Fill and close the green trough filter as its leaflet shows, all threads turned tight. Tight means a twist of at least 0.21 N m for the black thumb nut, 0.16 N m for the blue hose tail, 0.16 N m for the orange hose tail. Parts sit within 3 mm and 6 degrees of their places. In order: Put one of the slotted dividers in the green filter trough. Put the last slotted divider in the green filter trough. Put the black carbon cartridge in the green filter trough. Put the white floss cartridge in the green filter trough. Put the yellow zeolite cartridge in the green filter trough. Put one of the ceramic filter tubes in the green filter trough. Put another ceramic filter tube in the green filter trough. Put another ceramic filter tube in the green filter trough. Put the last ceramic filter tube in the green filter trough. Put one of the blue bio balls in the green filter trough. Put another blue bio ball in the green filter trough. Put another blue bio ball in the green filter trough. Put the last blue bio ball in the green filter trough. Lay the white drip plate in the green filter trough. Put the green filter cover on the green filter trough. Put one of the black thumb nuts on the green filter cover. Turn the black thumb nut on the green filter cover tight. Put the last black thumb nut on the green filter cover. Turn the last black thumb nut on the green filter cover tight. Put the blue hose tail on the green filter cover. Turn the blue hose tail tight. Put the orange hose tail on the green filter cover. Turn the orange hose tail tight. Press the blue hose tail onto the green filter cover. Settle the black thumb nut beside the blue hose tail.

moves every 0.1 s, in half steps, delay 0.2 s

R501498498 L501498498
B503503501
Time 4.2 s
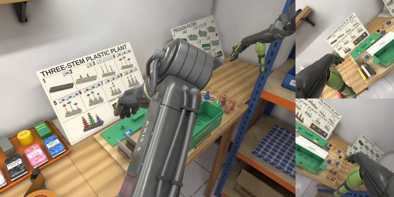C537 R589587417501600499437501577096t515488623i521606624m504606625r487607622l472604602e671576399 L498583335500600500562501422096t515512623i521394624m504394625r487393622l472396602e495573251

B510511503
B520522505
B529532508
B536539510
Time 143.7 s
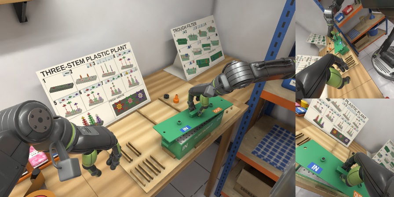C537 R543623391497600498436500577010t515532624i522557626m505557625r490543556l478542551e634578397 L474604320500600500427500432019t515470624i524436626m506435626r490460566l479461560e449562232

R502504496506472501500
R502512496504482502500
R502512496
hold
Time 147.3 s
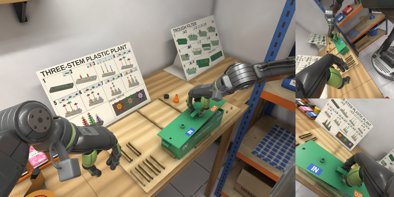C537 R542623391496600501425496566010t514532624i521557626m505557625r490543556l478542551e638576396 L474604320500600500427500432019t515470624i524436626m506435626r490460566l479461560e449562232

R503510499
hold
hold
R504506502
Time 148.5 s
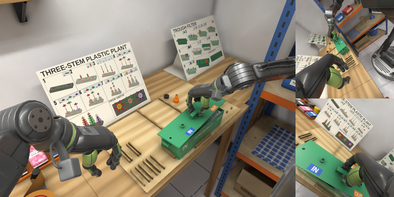C537 R542623391496600501425496566010t513532624i521557626m505557625r490543556l478542551e637577396 L474604320500600500427500432019t515470624i524436626m506435626r490460566l479461560e449562232

R506502494
R506502497
R507502499
R508502502
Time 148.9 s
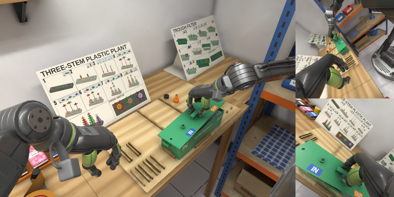C537 R543623390496600501425496566010t513532624i521557626m505557625r490543556l478542551e638577396 L474604320500600500427500432019t515470624i524436626m506435626r490460566l479461560e449562232

R505502503
R503502504
R502502505
R500502504
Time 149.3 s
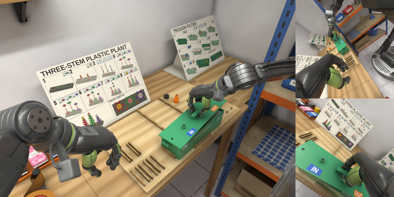C537 R543623391496600501425496566010t513532624i521557626m505557625r490543556l478542551e638576395 L474604320500600500427500432019t515470624i524436626m506435626r490460566l479461560e449562232

R498502504
R496502500
R496502498
R497502496
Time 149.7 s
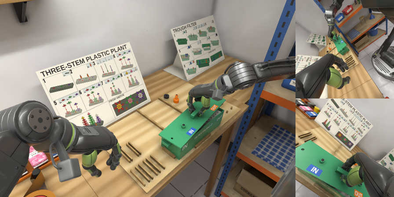C537 R543623392496600501425496566010t513532624i521557626m505557625r490543556l478542551e638576396 L474604320500600500427500432019t515470624i524436626m506435626r490460566l479461560e449562232

R499502493
R500502491
R503502490
R505502491
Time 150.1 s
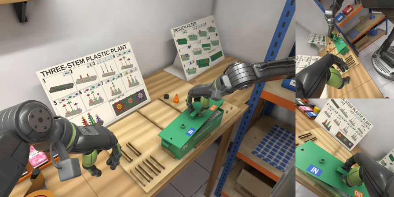C537 R542623391496600501425496566010t513532624i521557626m505557625r490543556l478542551e637577396 L474604320500600500427500432019t515470624i524436626m506435626r490460566l479461560e449562232

R507502495
R504502500
R503502504
R503504504
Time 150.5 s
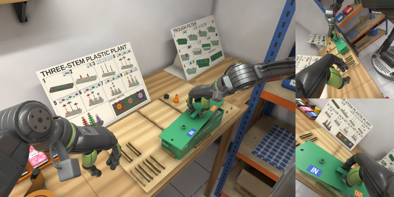C537 R543623390496600501425496566010t513532624i521557626m505557625r490543556l478542551e638577396 L474604320500600500427500432019t515470624i524436626m506435626r490460566l479461560e449562232

R503506504
R504508502
R504510502
hold
hold
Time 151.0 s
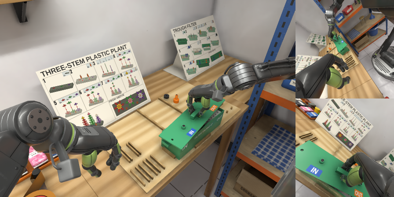C537 R542623391496600501425496566010t513532624i521556626m505557625r490543556l478542551e638577396 L474604320500600500427501432019t515470624i524436626m506435626r490460566l479461560e449562232

R501506503
R499502502
R498502499
R499502497
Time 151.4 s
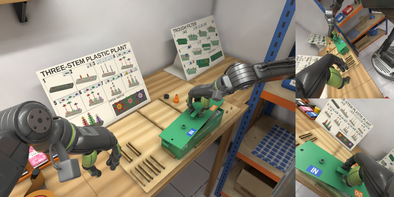C537 R542623391496600501425496566010t513532624i521556626m505557625r490543556l478542551e638577396 L474604320500600500427500432019t515470624i524436626m506435626r490460566l479461560e449562232

R503502495
R504502493
R506502494
R507502495
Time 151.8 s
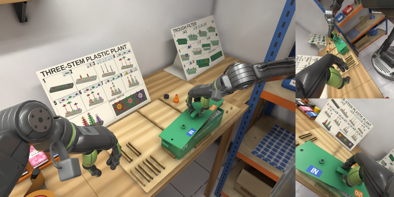C537 R542623391496600501425496566010t513532624i521556626m505557625r490543556l478542551e637577396 L474604320500600500427500432019t515470624i524436626m506435626r490460566l479461560e449562232

R508502498
R509502500t504531488
R507502504
R504502505
